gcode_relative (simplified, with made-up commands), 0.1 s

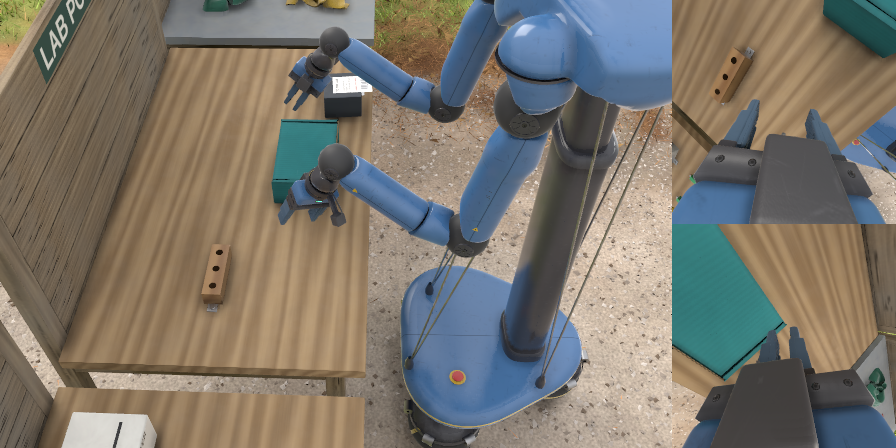R 555 -305 161, 52 -3 -86, 79 -36 49, 18. L 512 106 160, 42 -15 -90, -84 -44 -32, 68. Base. Camera 355 1189 1346, 4 -67 -75, -100 -4 -2

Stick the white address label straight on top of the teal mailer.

T1 G91 G1 X-16.2 Y-12.8 Z-2.1 A6.2 B-0.9 C-7.2 S39.5
T2 G91 G1 X5.7 Y-22.1 Z0.0 A-3.5 B2.9 C2.0 S27.7
